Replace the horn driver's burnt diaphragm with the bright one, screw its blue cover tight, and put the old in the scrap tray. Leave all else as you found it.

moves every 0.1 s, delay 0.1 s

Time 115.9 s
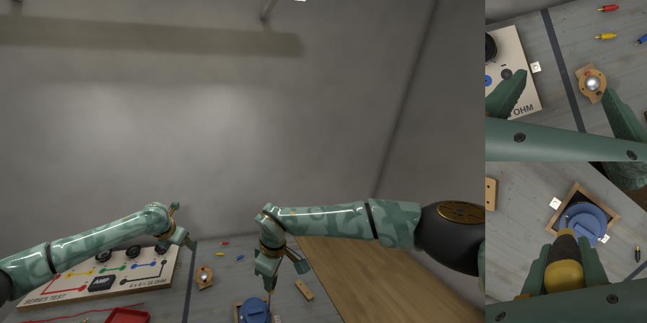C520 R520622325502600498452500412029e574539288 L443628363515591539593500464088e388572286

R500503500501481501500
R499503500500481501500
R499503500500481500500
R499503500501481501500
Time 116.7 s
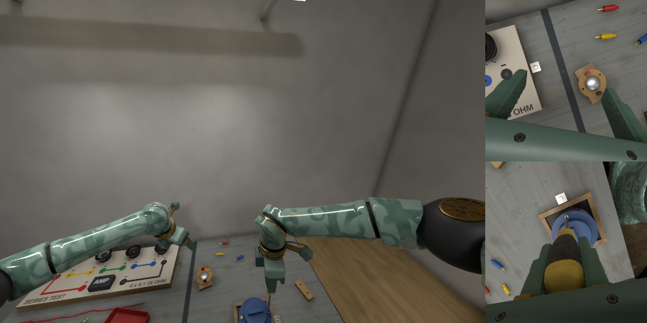C520 R520622325503600500505500400029e573538288 L443628363515591539593500464088e388572286

R499503500501481500500
R500503500501481501500
R500503500500481501500
R500503500500481501500
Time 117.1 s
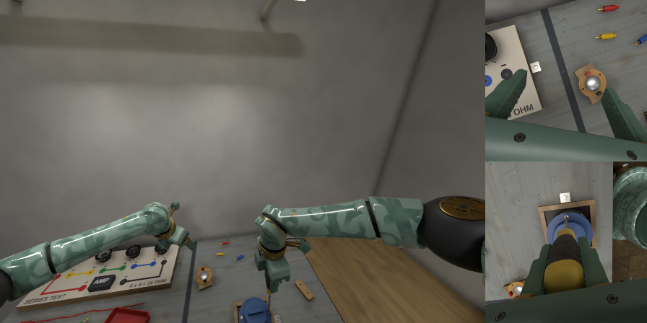C520 R520623325503600501529500404029e574538288 L443628363515591539593500464088e388572286

R499503500500478500500
R499503500500466500500
R500503500500453500500
R500503500500446501500
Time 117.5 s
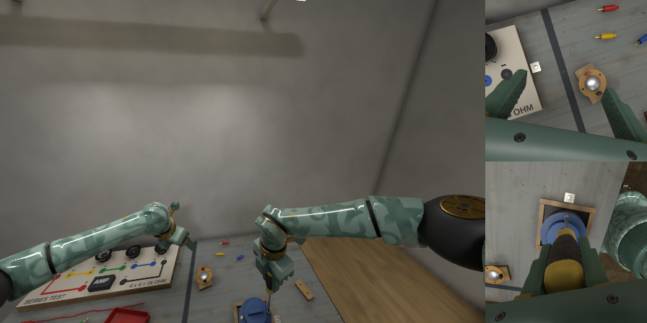C520 R520622325502600501568500427029e573537287 L443628363515591539593500464088e388572286

R501503500500444501500
R500503500500444500500
R500503500501447500500
R500503500501467500500
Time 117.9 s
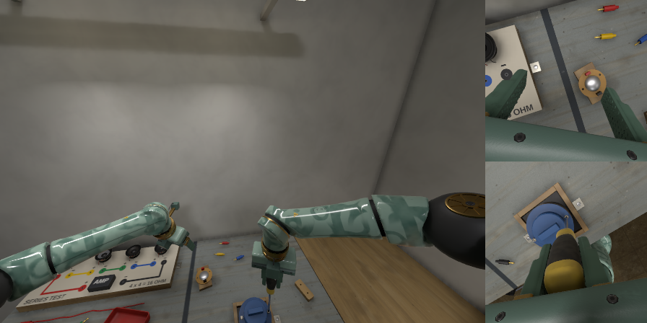C520 R520622325500600502599500490029e574536287 L443628363515591539593500464088e388572286

R500503500500488500500
hold
hold
R500499500 L505501497
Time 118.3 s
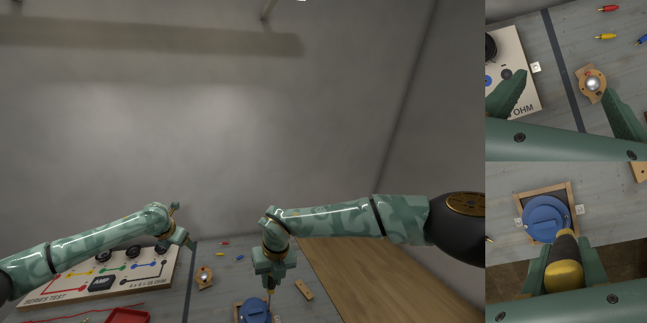C520 R520622325500600502598500519029e574536287 L443628363515591539593500464088e388572286

R500496500 L512502493
R501491500 L522504487
R501489499 L531506482
R502488499500503500500 L539507477
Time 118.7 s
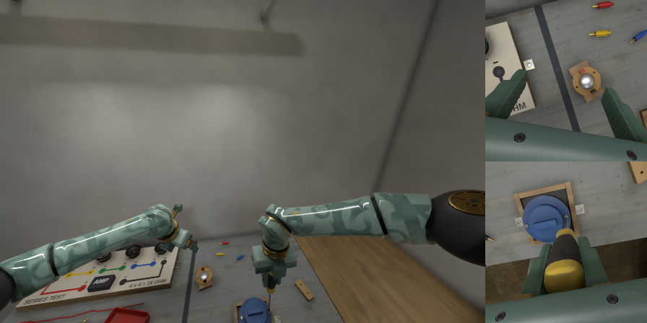C520 R521621325499600502598500519029e575534287 L448629360515591539593500464088e389573287

R504487501500507500500 L545509474
R511482504500512500500 L546509473
R520477508500517500500 L546509473
R530475511500522500500 L547509473500500499500
